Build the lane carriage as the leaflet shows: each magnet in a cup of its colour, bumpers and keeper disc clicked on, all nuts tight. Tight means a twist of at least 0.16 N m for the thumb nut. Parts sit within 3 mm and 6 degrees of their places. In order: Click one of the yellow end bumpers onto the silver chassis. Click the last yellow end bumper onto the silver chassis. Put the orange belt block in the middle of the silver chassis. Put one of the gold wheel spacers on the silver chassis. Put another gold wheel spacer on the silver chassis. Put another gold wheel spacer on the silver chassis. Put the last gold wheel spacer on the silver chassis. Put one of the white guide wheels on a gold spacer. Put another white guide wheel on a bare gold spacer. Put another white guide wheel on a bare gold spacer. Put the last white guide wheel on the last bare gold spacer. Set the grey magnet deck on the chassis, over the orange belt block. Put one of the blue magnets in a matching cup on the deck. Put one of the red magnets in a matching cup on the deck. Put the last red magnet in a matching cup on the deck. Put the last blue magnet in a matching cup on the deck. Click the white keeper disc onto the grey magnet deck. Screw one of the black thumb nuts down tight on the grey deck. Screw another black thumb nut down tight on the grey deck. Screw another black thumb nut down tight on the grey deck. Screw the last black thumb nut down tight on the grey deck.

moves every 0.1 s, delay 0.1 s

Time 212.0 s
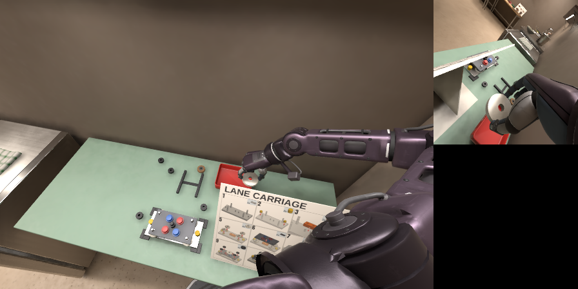C553 R525642324499600500400499507031t513509605i513567605m506538552r492536547l482535543e595567292

R496500500 B525542471
B530548467
B532552464
B534554462
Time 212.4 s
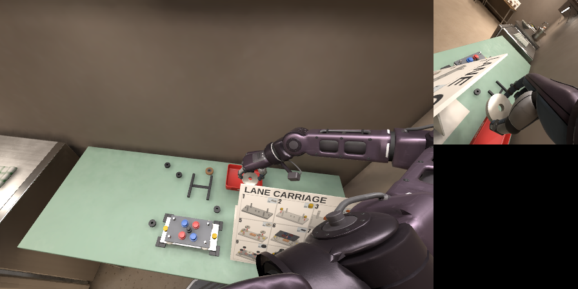C553 R525642324499600500400499507031t513509605i513567605m506538552r492536547l482535543e596567292

B535556461
B535556461
B534554463
B532552464
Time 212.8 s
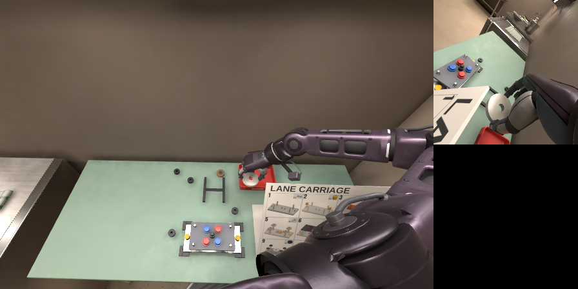C553 R526642324500600500400500507031t513509605i513567605m506538552r492536547l482535543e597567292

B529546467
B525541471
B520534477
B515526483
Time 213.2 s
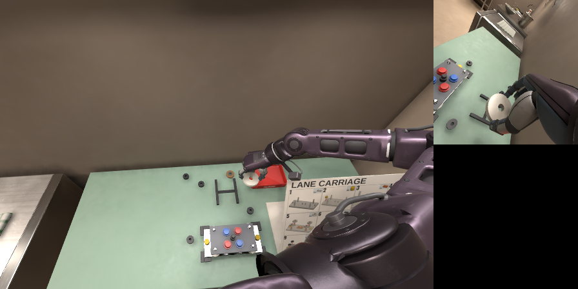C553 R526642324500600500400500507031t513509605i513567605m506538552r492536547l482535543e599567293

B510517488
B505508494
hold
hold
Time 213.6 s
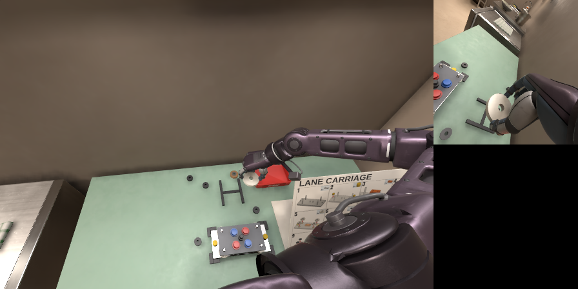C553 R526642324500600500400500507031t513509605i513567605m506538552r492536547l482535543e598567292

hold
hold
hold
hold
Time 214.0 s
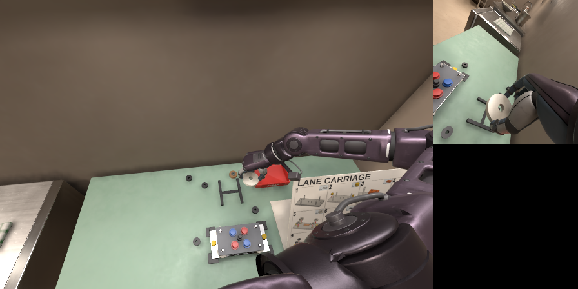C553 R526642324499600500400500507031t513509605i513567605m506538552r492536547l482535543e597567292

hold
hold
R496508487500493500500
R493516474500487499500
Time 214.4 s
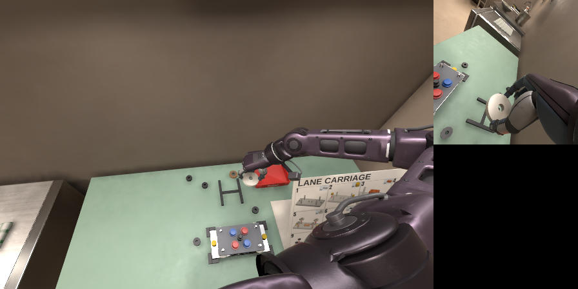C553 R525643323499600500400500504031t513509605i513567605m506538552r492536547l482535543e597567292

R492522465500482499500
R492523462500481500500
R491524461500480500500
R491524461500480500500
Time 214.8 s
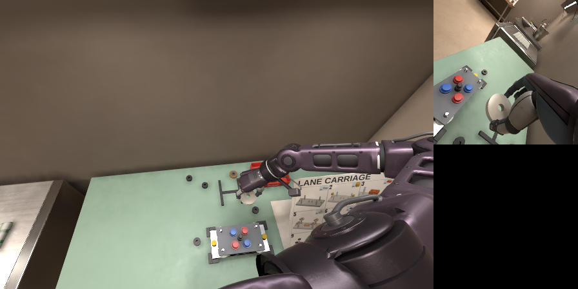C553 R523652308500600500402500478031t513509605i513567605m506538552r492536547l482535543e595574292

R491525462500480500500
R492526463500480500500
R493527466500481500500
R494526471500482500500
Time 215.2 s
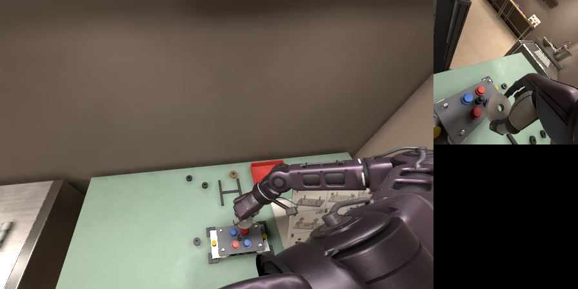C553 R520663294500600500412500452031t513509605i513567605m506538552r492536547l482535543e592584291

R495523480500486500500
R496519488500490499500
R498511495
R499504498500498500500
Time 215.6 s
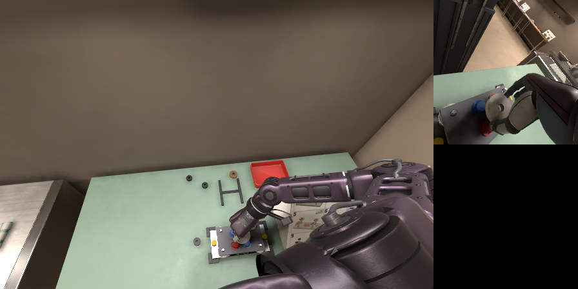C553 R519671288500600500420500440031t513509605i513567605m506538552r492536547l482535543e589591291

hold
R499500500
hold
R498500500
R496501500t500515498
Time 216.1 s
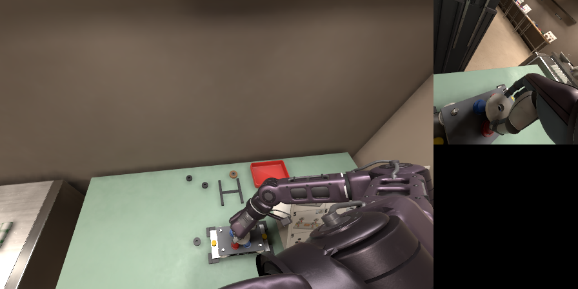C553 R519671288500600500421500439031t513509605i513567605m506538552r492536547l482535543e588591290

R496502500
R497504500
R498505500
R499506500
